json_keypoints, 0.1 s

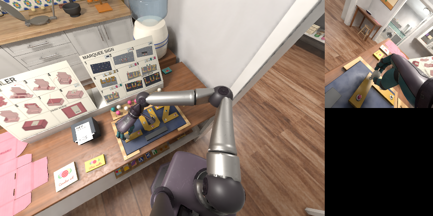R 103 455 73, -25 9 -96, -90 34 26, 18, tips 15 29 124, 25 63 125, 6 62 125, -10 43 56, -22 41 51. Base. Camera 3 186 718, 46 22 -86, 44 -90 0
{"arm": {"points": [132.7, 443.8, 188.9, 120.0, 448.3, 68.2, 85.7, 461.1, 78.2], "thumb": [15.0, 29.4, 123.8], "index": [24.8, 62.6, 125.1], "middle": [6.2, 62.1, 125.1], "ring": [-9.8, 43.2, 55.7], "little": [-21.9, 41.4, 51.1]}, "base": [0.0, 0.0, 0.000]}

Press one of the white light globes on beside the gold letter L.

{"arm": {"points": [130.5, 443.0, 187.3, 110.7, 450.2, 68.6, 89.7, 458.0, 74.9], "thumb": [18.0, 54.3, 114.8], "index": [22.2, 49.8, 120.4], "middle": [5.6, 50.0, 119.9], "ring": [-9.9, 43.5, 55.5], "little": [-21.5, 41.4, 51.1]}, "base": [-0.1, 0.1, 0.000]}
